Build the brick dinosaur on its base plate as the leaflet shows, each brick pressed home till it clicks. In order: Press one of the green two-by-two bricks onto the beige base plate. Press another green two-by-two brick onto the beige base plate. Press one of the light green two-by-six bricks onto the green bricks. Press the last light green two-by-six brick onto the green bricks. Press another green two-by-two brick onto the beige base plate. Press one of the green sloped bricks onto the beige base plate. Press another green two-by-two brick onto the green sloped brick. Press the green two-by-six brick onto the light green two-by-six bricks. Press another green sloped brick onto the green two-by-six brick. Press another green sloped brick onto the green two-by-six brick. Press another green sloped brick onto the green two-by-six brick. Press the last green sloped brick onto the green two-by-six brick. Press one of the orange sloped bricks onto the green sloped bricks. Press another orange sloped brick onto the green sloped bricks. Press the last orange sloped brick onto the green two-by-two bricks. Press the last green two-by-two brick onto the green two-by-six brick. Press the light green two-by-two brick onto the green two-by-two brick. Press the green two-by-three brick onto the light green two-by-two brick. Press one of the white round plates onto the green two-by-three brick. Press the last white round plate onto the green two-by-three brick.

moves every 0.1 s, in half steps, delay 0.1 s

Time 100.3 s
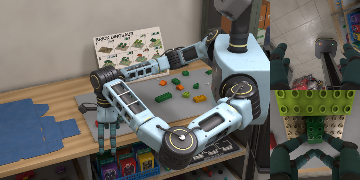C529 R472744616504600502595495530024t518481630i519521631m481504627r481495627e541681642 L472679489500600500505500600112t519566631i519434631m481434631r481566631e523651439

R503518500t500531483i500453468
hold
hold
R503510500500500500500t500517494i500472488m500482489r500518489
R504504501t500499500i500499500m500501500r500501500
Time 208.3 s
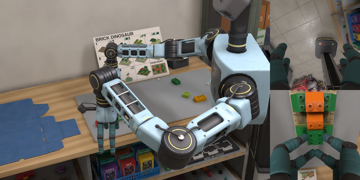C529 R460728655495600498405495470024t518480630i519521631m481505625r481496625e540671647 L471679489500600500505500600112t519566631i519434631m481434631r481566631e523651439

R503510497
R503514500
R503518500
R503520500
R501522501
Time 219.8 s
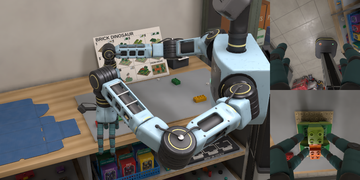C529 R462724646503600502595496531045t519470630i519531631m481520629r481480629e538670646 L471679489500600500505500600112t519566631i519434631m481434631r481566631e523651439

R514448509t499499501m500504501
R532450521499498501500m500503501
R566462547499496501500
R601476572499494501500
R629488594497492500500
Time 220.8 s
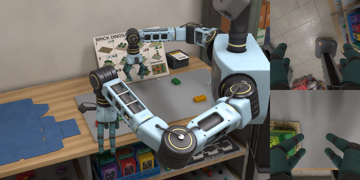C529 R490714667501600501593499537044t518470631i519530631m481530631r481471631e569656666 L472679489500600500505500600112t519566631i519434631m481434631r481566631e523651439

R659514613499490501500
R660534615497490500500
R660560617499492501500
R659578616500492500500
R649586609501492501500
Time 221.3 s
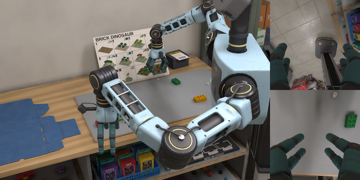C529 R523719692500600499590500544044t518470631i519530631m481530631r481471631e587630667 L471679489500600500505500600112t519566631i519434631m481434631r481566631e523651439

R632586594501492501500
R598574569
R565558543501496499500
R534534520
R515516507
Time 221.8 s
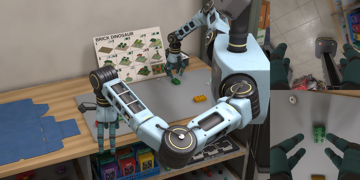C529 R547735710499600499588501548044t518470631i519530631m481530631r481471631e589632667 L472679489500600500505500600112t519566631i519434631m481434631r481566631e523651439

hold
hold
hold
hold
R499512499501500501500
R497524497503500500500t500501500i500499500m500499500
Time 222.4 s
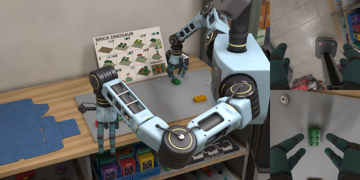C529 R548737711500600499587500548044t518470631i519530631m481530631r481471631e589634667 L471679489500600500505500600112t519566631i519434631m481434631r481566631e523651439

R497534497t500506499i500492499m500492499r500507499
R500536497t500504500i500496500m500496500r500503500
R500530497t500510497i500485497m500484496r500515497
R501520499t500501500i500499500m500499500r500500501
Ri500501501m500502501
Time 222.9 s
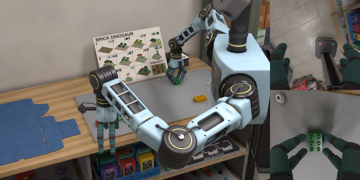C529 R548743711500600500587500549033t518475631i519525630m481524631r481476630e587637668 L471679489500600500505500600112t519566631i519434631m481434631r481566631e523651439

Rt500496501i500505501m500506501r500496501
Rm500504501r500497501
Rt500505500i500495500m500494500r500506500
Rt500511500i500489500m500488500r500512500
R501498496t500511500i500489500m500488500
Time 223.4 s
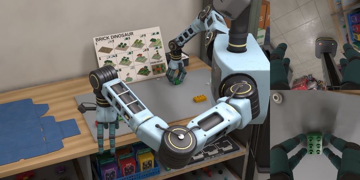C529 R548745711500600500587500549035t518475631i519525631m481526631r481474631e586639668 L471679489500600500505500600112t519566631i519434631m481434631r481566631e522651439

Rt500504499i500492498m500491497r500509497
Rt500516492i500473487m500472486r500527486
Rt500527485i500458473m500457472r500542473
Rt500530483i500456470m500455469r500545469
Rr500544470
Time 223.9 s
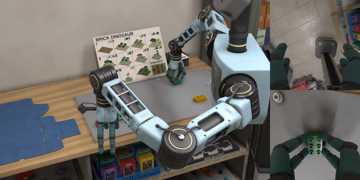C529 R548745711500600500587500549025t518479630i519521631m481520631r481479631e586638668 L471679489500600500505500600112t519566631i519434631m481434631r481566631e523651439

Rt501529485
hold
hold
R501482499
R500464497
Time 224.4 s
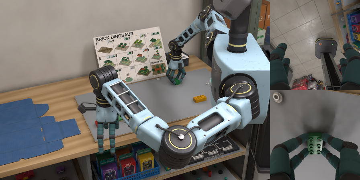C529 R548745711500600500587500549024t519480630i519521631m481520631r481480631e586638668 L471679489500600500505500600112t519566631i519434631m481434631r481566631e523651439

R493430493
R480402486
R452374466500502500500e527438485
R417358444500506500500e521446485
R383352421500508500500
